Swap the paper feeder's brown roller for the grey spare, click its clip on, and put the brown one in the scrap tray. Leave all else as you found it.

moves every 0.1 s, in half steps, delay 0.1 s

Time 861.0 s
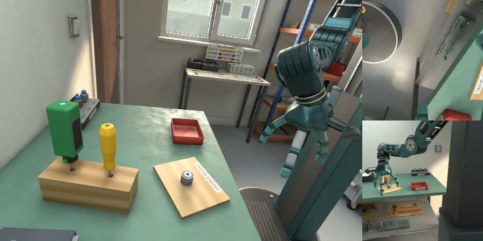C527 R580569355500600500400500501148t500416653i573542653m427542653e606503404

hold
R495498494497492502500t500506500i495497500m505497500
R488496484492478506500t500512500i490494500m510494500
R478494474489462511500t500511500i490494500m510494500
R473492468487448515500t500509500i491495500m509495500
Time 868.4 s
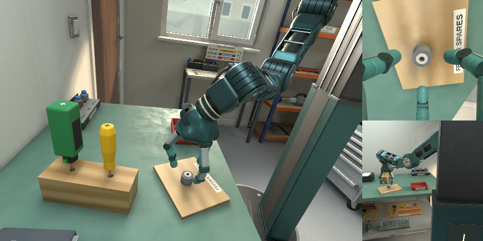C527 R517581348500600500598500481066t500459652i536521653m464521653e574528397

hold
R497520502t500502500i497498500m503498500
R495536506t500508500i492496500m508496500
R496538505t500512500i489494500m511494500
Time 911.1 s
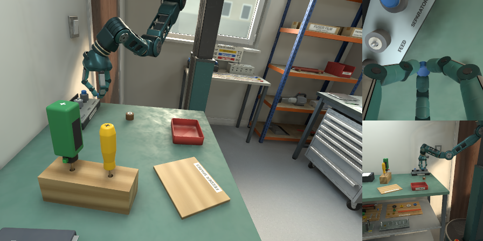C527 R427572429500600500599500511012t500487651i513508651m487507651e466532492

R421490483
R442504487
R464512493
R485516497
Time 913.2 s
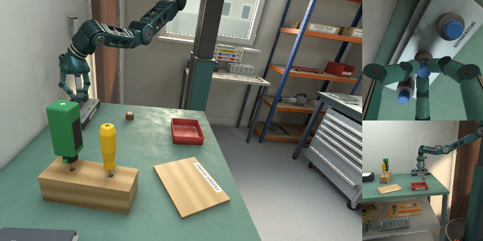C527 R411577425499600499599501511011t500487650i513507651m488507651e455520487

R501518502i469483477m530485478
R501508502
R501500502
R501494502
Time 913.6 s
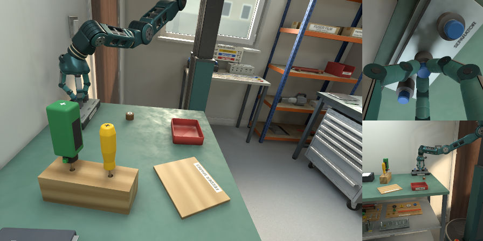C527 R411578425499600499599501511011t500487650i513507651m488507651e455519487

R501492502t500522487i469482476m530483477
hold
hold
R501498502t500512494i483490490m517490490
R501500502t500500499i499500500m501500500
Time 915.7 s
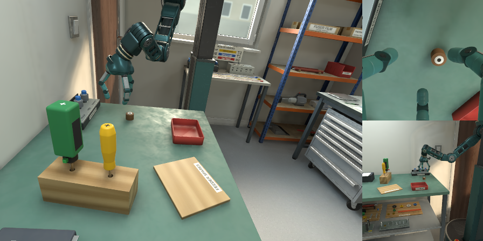C527 R451575431499600499599501511076t500454653i540523652m460523652e476537495

R536546505
R515542503
R503524500
hold
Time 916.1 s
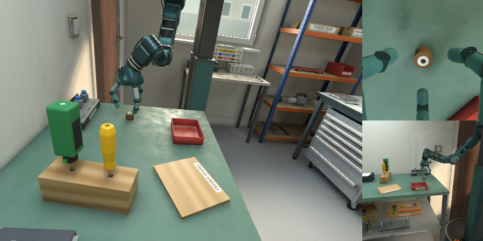C527 R458584432500600500599501511076t500454653i540523652m460523652e481540498

R500500500
hold
R500502500t500503500i498499500m502499500
R500512500t500509500i493496500m507496500
R501524502t500512500i490494500m510494500
R503530500t500512500i490494500m510494500
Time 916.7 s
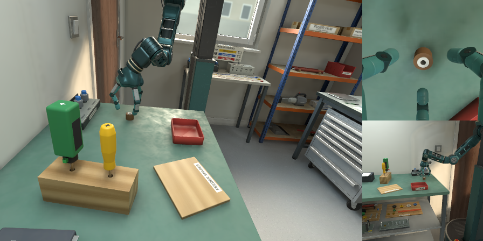C527 R458585431500600500599500511071t500457653i538522652m462522652e481541498

R503528500t500512500i490494500m510494500
R500520500t500512500i490494500m510494500
R500512500t500511500i490494500m510494500
R500506500t500506500i495497500m504498500
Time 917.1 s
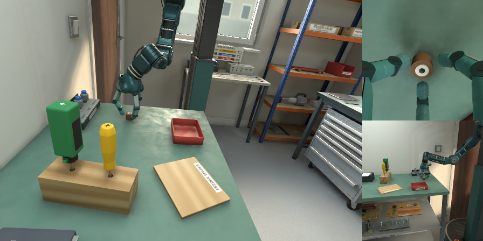C527 R459591431500600500599500511042t500473653i526515653m474515652e481541499

Rt500503500i495497500m504498500
Rt500504498i495497498m504497498
Rt500511495i487492494m514492494
Rt500515493i482490490m518490491
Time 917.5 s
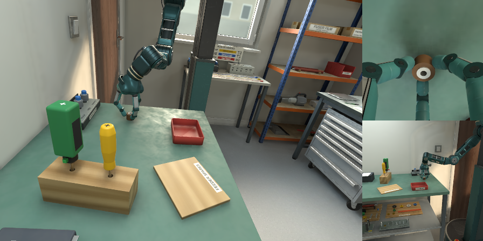C527 R459591431500600500599500511029t500479653i520512653m479512652e481542499

R500498500t500513494i484490491m516491491
R500494500t500510496i487493494m513493494
R504482499
R515472496i487492494
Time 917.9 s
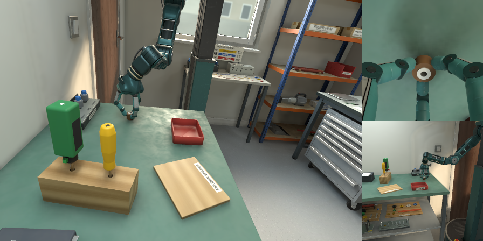C527 R459591431500600500599500511026t500481652i519511652m481511652e481542499

R537468489500492500500
R559470482498482501500
R583476476498474501500
R596482471496470501500
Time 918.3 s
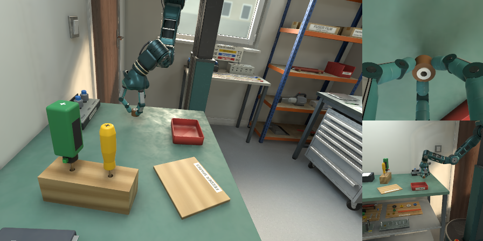C527 R466585429499600499598501517026t500480652i519511652m481511652e485540498

R602486469496470501500
R603488470496470501500
R603488470497468500500
R602488469497468500500t500509496i488493494m512493494
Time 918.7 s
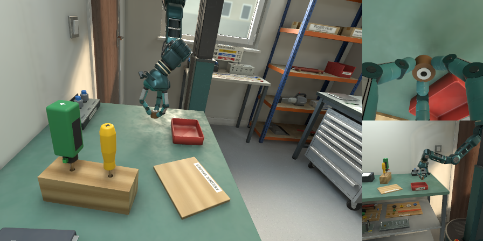C527 R487582423499600496592503538026t500480652i519511652m481511652e494538496

R598492469496470501500
R592496472496474501500
R574510478497480500500
R553524484497488500500t500511495i486492493m514492493
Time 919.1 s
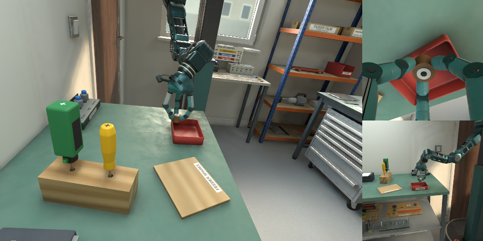C527 R508580416499600494582504557026t500480652i519511652m481511652e504533493

R533538490t500512494i484490491m516491491
R519540495t500514493i482489490m518489490
R507534499
R502522499t500512494i483490491m516491491
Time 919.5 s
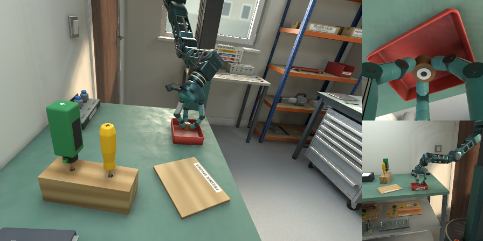C527 R516587414499600493578505562026t500481652i519511652m481511652e508529491

R500512500t500510496i486492493m514492493
hold
R498500501
hold
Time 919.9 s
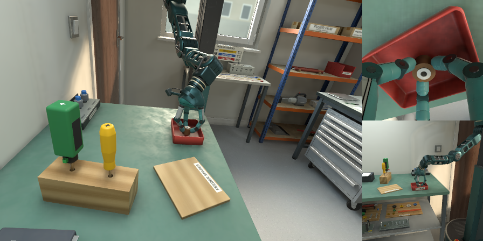C527 R516590414499600493579505562026t500481652i519511652m481511652e509529491

Rt500508497i489494495m511494495
Rt500503499i496498499m504498499
R500502500t500499500i501500500m499500500
Rt500499500
Rt500498500i501501500m499501500
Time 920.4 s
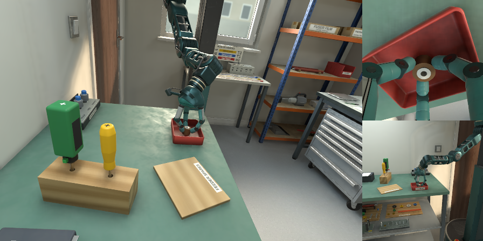C527 R516590414499600493579505562028t500480652i520512652m480512652e508529491

Rt500498500i502501500m498501500
R500498500t500496500i504502500m497502500
R500484500
R500464503t500496500i501501500m499501500
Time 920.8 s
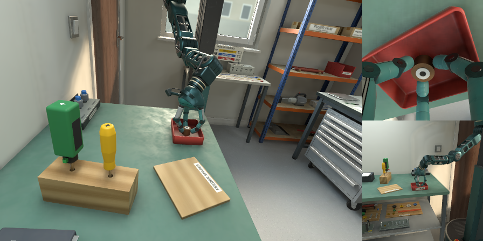C527 R516590414499600493579505562033t500477652i522513652m478513652e508529491

R500440503
R501420504t500498500
R501412504i501500500m499500500
R501414504t500499500
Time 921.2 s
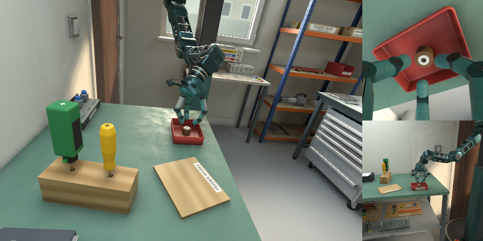C527 R516581414499600492579505562038t500473652i524514652m476514652e508529491

R500430503
R500452500
R500476500
R500492500
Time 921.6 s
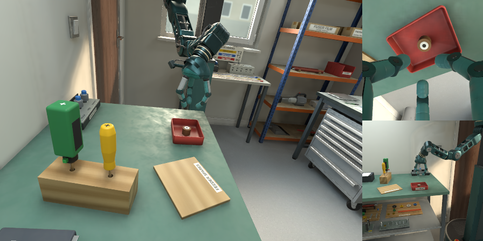C527 R516564415499600492579505562040t500472652i525514652m476514652e509527489

hold
hold
hold
hold
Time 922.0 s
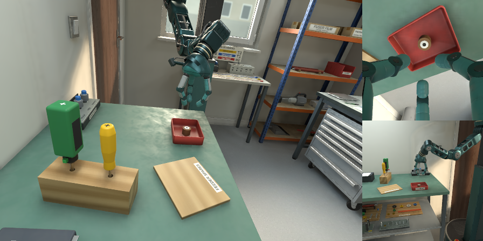C527 R516563415499600493579505562040t500472652i525514652m476514652e509526489

hold
hold
hold
hold
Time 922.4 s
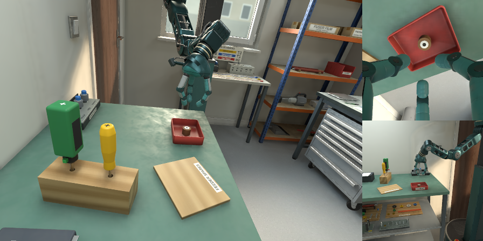C527 R516563415499600493579505562040t500472652i525514652m476514652e509526489

done
